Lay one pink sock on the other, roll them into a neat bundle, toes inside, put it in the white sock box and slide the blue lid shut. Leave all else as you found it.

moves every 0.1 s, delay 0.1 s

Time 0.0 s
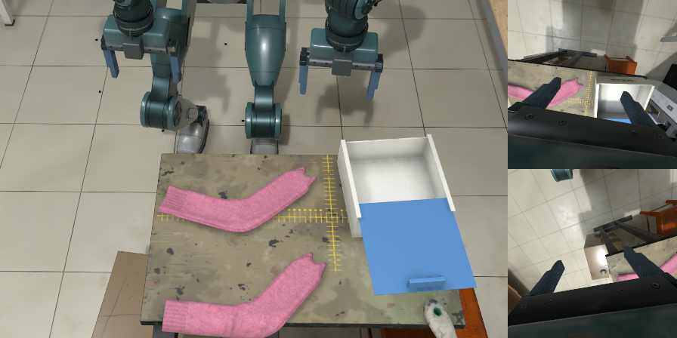C554 R446714464500600501599500488110e385675504 L537705445499600500599501489110e581667504

hold
B503501501
B512504504
B525509507
B537513510
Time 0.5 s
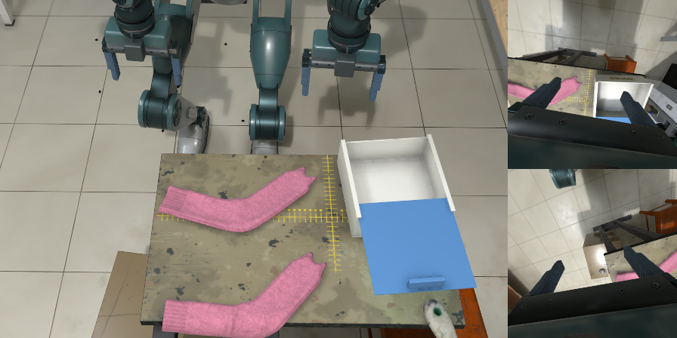C554 R448714459500600500599500489110e387675498 L539705441500600500599500490110e583667500

B547517513
B554520516
B558521517
B560522518
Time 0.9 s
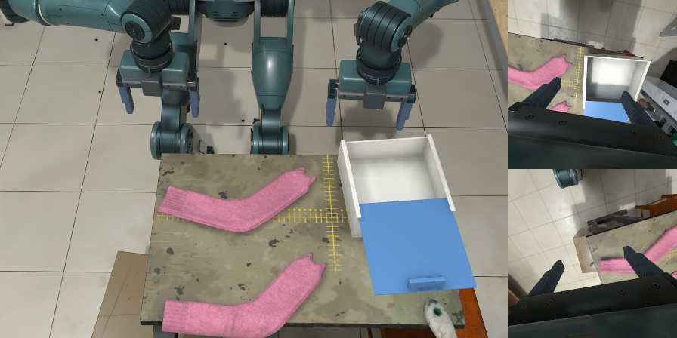C554 R458714438500600500600500493110e394675479 L550705424499600500600501494110e589667487

B559521517
B555520516
B548518514
B539515512
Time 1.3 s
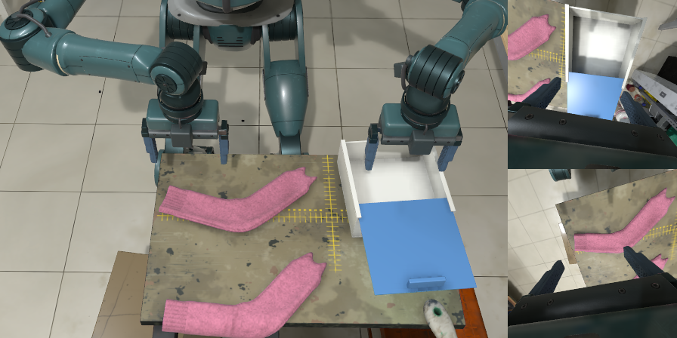C554 R471715411500600501600500498110e405675448 L564705402499600500600501499110e600667466

B529510509
B517506505
hold
hold
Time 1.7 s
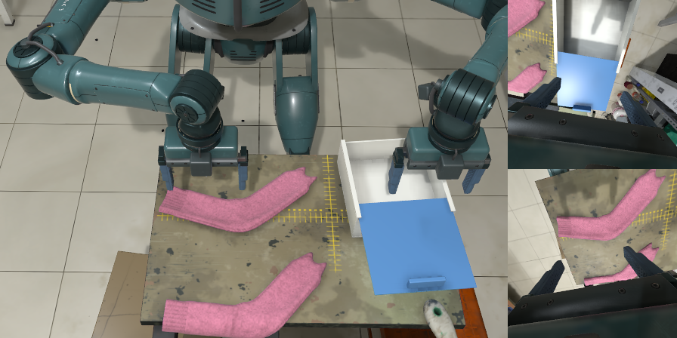C554 R478715400500600501600500501110e413675432 L570705392499600500600501501110e607667456

hold
hold
hold
hold
R498501489499501500460e500494500 L489504495500494500460
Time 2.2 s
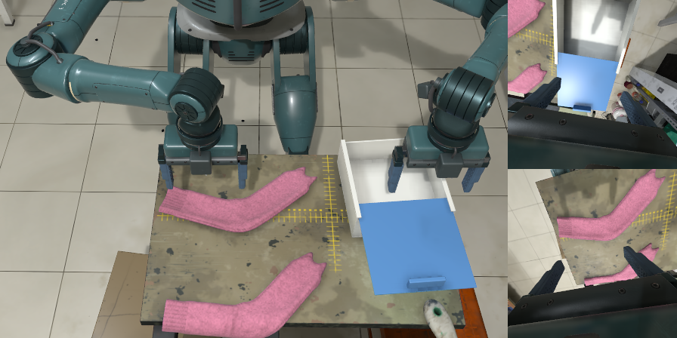C554 R478714401500600501600500501110e412675433 L570705393499600500600501501110e606667456

R496503477497502500460 L477509489500487500460
R494505467496503500460e505491499 L467513485500482500460
R493506462495503500460 L462515483500479500460
R492504457495503500460 L458515481500477500460
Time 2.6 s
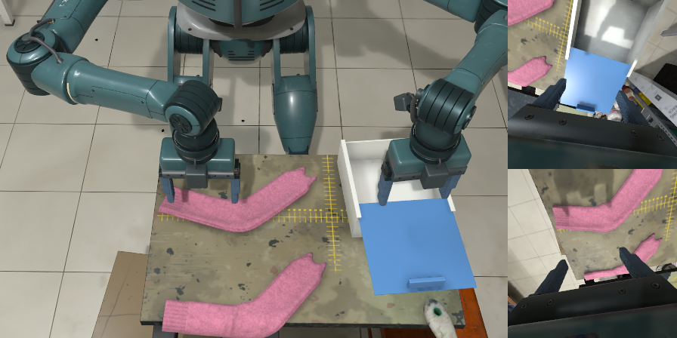C554 R476716390500600496600500497086e414672432 L560709388500600500598500522083e598667448

R492506456495504500460 L456516480500476500461
R492507455494504500468 L455518480499476500500
R492509457494503501500 L457519481499477500500
R493513461495503501500 L461522483500480500500
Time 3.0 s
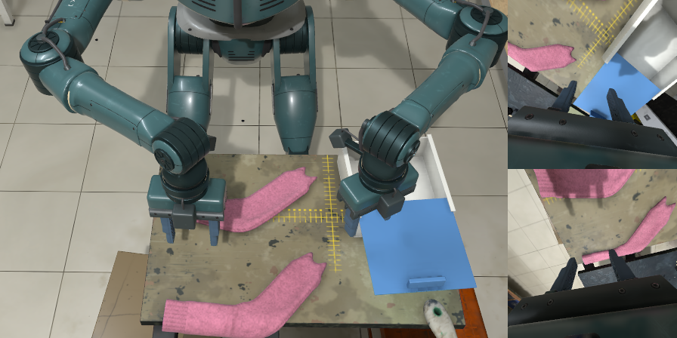C554 R473718373500600490600500492055e420672431 L543715380500600500586500550052e587669440

R494519465496503500500 L466525485500483500500
R496524472497502500500 L473528488499487500500
R497526478497501500500 L479527490499491500500
R498525484498501500500 L485526493500494500500
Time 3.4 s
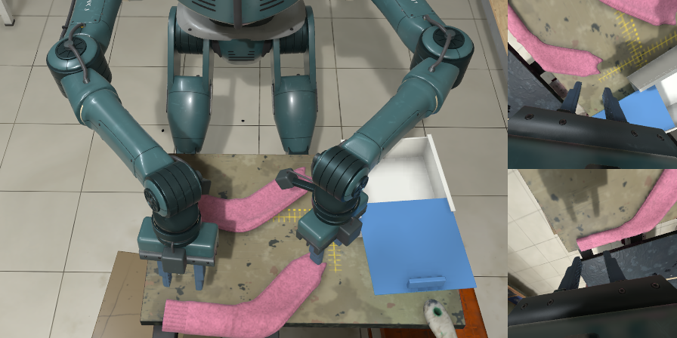C554 R469726358498599485599500488041e430674430 L528726374500600500570500571040e573674433

R498522489 L489522495500495500500
R499513494 L494513497
R500504498499500500500
hold
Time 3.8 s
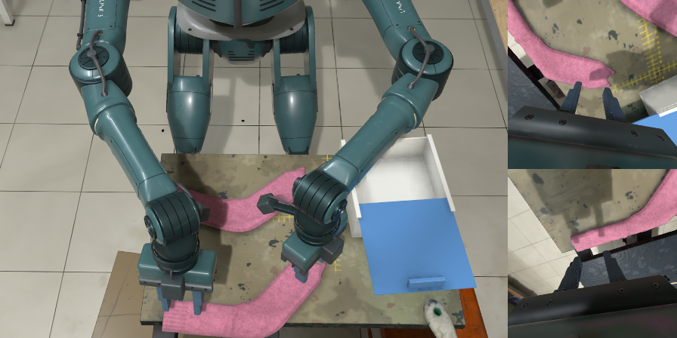C554 R469735353498599484599500487041e437678430 L523735371501600500565499576040e567678432

R500500500
hold
hold
R499505501 L501504501
R499514502500499500500 L502513501
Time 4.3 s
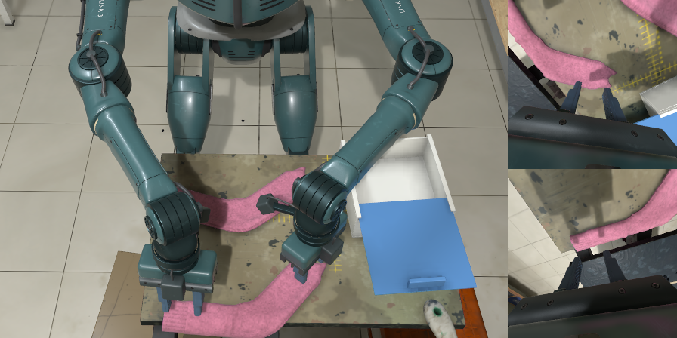C554 R469735353498598483599500488041e436678430 L523735371500600500565500576040e567678432

R499520503 L502520501
R499520502 L501520500
R499517501 L501516500
R500513500 L500512500
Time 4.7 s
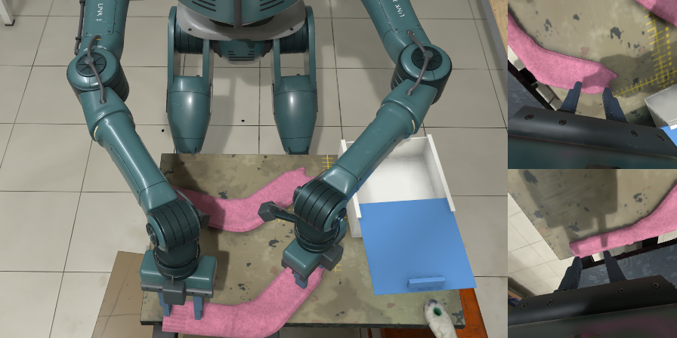C554 R468742354498598483599500488041e435682430 L524742372500600500565500576040e567681432

R500509500 L500509500
R500506500 L500505500
R499503500 L500503500
R500503499
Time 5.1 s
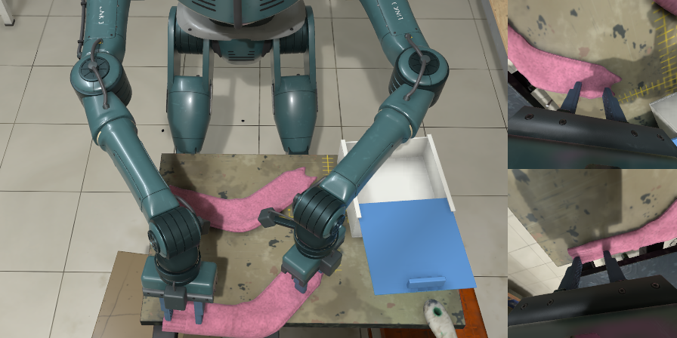C554 R468747354498598483599500488041e436684430 L524746372500600500565500576040e567683432

R500503499
R500503499
R500503499
hold
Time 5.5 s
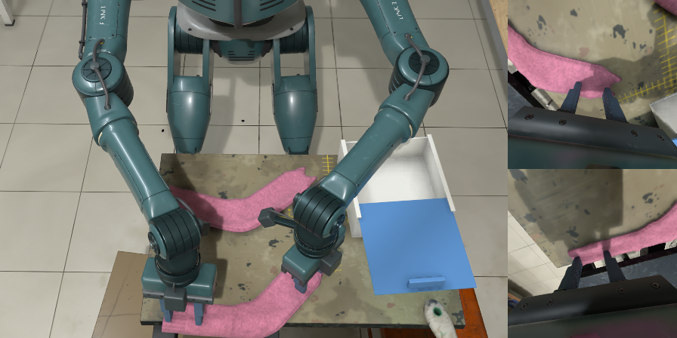C554 R468747354498598483599500488041e436684430 L524746372500600500565500576040e567683432

hold
R502503500500500500490 L499503499500500500490
R504504500500500500490 L498503497500500500490
R506504499500499500490 L497503496500500500490
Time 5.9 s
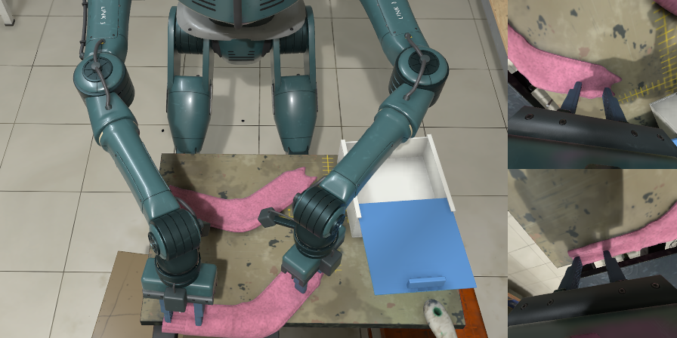C554 R468747354498598483599500488038e437684430 L524746372500600499565500576035e566683432

R507504499500499500490 L496503495501500500490
R507504499500500500490 L495503495501500500490
R506504499501500500490 L496503495500500500490
R505504500501500500491 L497503496500500500492
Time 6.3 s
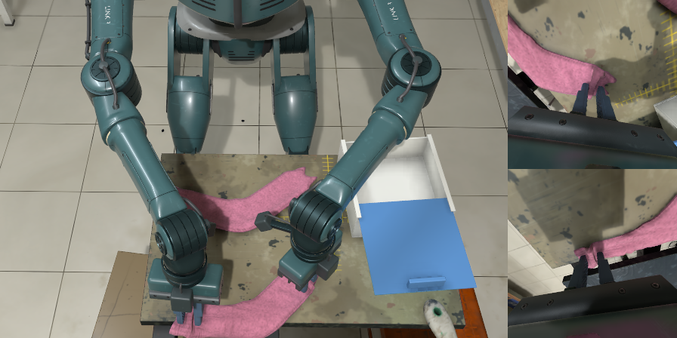C554 R471747354498598482599500489018e440684431 L522746370500600500565500576015e563683432

R504504500500500500494 L498503498500500500495
R502504500500500500495 L499503499
hold
hold
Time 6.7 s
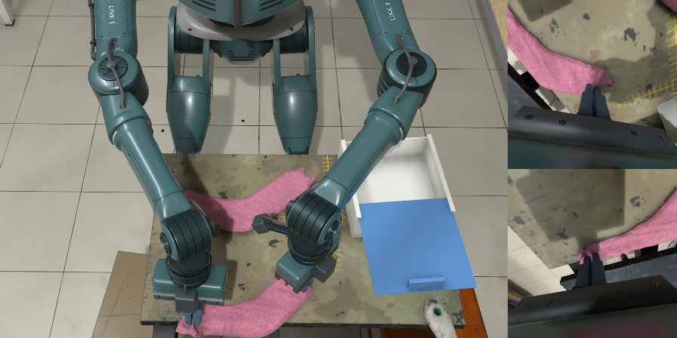C554 R472747354498598482599500489003e443684431 L521746369500600500565500576003e561683431

hold
R501504500500500499490
hold
hold
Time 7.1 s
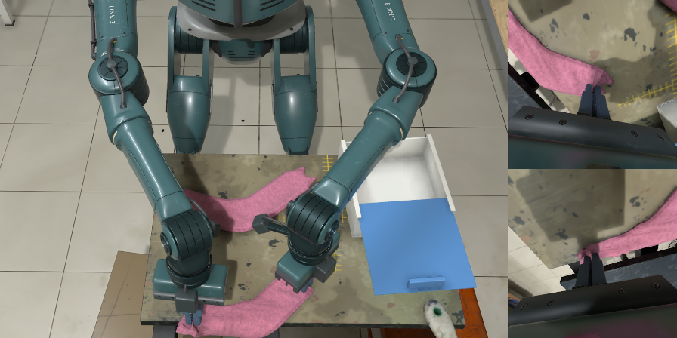C554 R472747354498598482599500489003e442684431 L521746369500600500565500576003e561683431

hold
R500496503499500501500 L500494503
R499486507497501501500 L500485506
R498476513494501502500 L500475511500501500500
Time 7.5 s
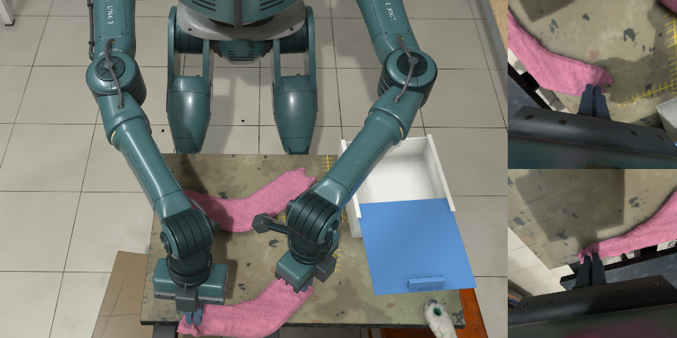C554 R472746354497598481599501489003e436683430 L521744369500600500565500576003e564682431

R498471520493502502500 L500471515500502500500
R497472526493503502500 L500471519500502500500
R497475530494503501500 L499475523500503500500
R497480535495503501500 L499480527501504500500
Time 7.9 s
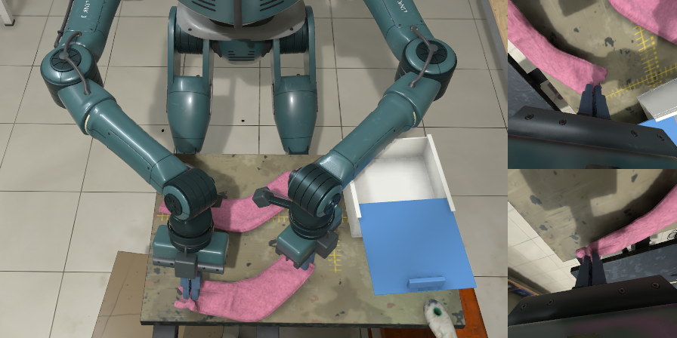C554 R472736362494596472599502486003e422679431 L521734375500600499566500575003e569677433

R497487538496504501500 L499487530501503500500
R497494540498504500500 L499493531500503500500
R496498542500504500500 L499498532500504500500
R496500543501504500500e483505506 L498500533501504500500
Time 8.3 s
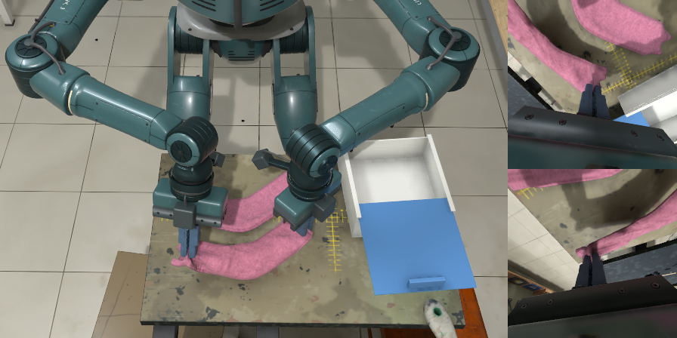C554 R470729380492594466598501480003e408675434 L521727390500600499571500571003e580675436

R496502542501504499500e484504506 L498502534501504501500
R496506540501504499500e486506506 L497505533501504501500
R496509537501504499500e489505505 L497508531501504500500
R496515531501504499500e490509505 L496514528500503500500
